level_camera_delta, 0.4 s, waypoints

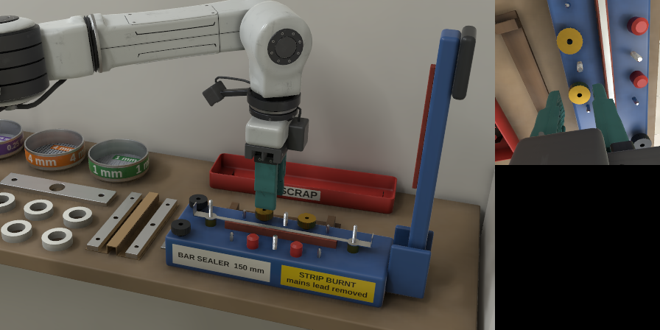R 44 524 888, 0 100 -1, -28 0 -96, 32. Camera 618, 1 48 88, 100 -3 0

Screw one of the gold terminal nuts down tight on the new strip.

R500529499501500500500
